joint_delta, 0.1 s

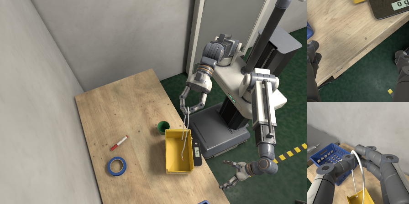R joints -39 127 257 0 -57 90, 645 318 621, 73 59 -33, 63 -78 0, 0, tips 0 -3 144, 12 3 146, -12 4 145. L joints 55 89 72 38 -84 -11, 466 509 94, 55 -27 -79, -63 -75 -19, 126, tips 0 76 145, 12 -74 147, -12 -74 146. Torso joints 683. Camera 872 612 1261, -17 -51 -85, -92 40 -5

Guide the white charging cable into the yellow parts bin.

R505483505499423533500t500508496i500492496m500495498 Lt500500500i500500500m500500501
